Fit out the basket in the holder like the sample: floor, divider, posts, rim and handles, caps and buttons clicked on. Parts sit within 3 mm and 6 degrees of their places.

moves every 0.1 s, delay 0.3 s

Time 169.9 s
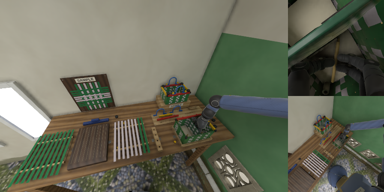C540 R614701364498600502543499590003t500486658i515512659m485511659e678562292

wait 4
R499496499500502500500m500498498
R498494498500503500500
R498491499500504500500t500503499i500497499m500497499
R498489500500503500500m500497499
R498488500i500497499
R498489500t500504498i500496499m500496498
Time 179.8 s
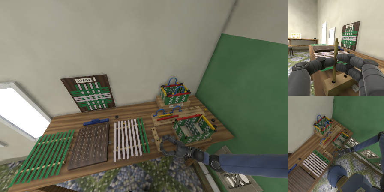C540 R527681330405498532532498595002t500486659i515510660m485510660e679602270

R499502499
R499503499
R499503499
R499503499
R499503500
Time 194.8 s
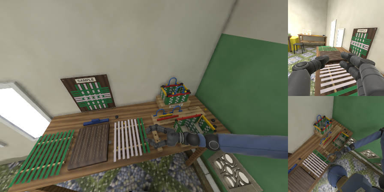C540 R504648327402510516515493599029t500470677i515522678m485522678e680590278

R491503501501497495500t500504500
R492504502500497496500
R492504502500498496500
R492505502501498495500
R492505502501498495500
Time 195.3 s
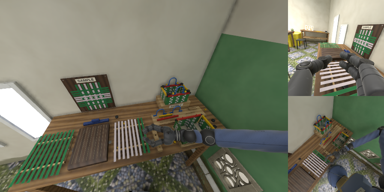C540 R499650328402517512510491599021t500477677i515520678m485521678e678590284

R493505503500498495500
R494505503500498495500
R494505504501498495500
R493505504501498495500
R493505504501498495500
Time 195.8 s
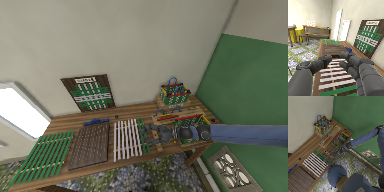C540 R496653330404526508505490599020t500478677i515520678m485521678e674589291

R494505504501498495500e495494512
R494505504500498495500e494493513
R494505505500498495500
R494505505501498495500
R494504505501498496500
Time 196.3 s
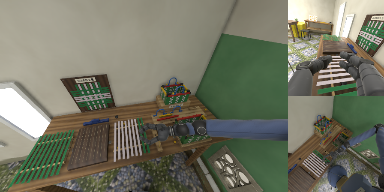C540 R494656332406533505501489599020t500478677i515520678m485521678e672588297

R494503504501498495500
R495503505501498495500
R495503505501498495500
R494503505501498496500
R494502505501498495500
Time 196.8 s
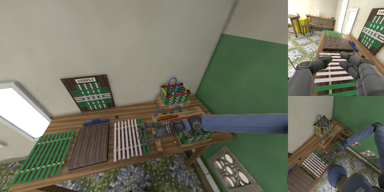C540 R491660335408540502497488599020t500478677i515520678m485521678e668587304

R495502506501499495500
R495501505501499495500
R495501505501498496500
R496500503500498496500
R497499501
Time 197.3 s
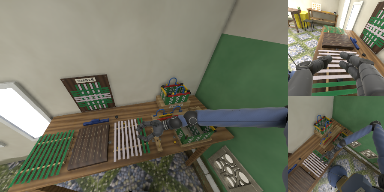C540 R489662339412547500493487599020t500478677i515520678m485521678e664584311

R498499500
hold
hold
R497499501501499499500
R495500503501499497500
R495500504501498496500
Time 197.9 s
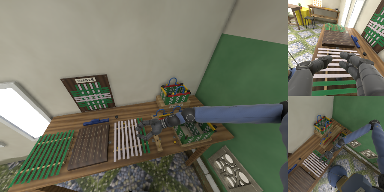C540 R488662340414551498491487599020t500478677i515520678m485521678e661583315

R495499504501498495500e493489512
R495498504501498495500e493489512
R495498503501498495500e493490511
R496498502502498496500e493491509
R496498502502498496500
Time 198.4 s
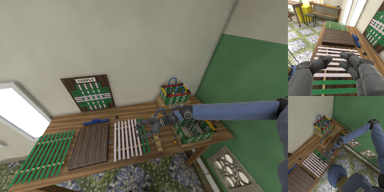C540 R486662342417556497487486598020t500478677i515520678m485521678e657579321

R496498501501498495500
R496497502501498495500
R496497501501498495500
R496497500501498496500
R497496499502498496500
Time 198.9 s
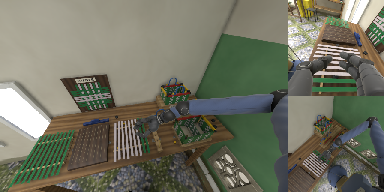C540 R485662344422562495483485597020t500478677i515520678m485521678e652574327

R497496499502498495500
R497497498501498495500
R497497498501498495500
R499497497502497495500
R499497496502497495500
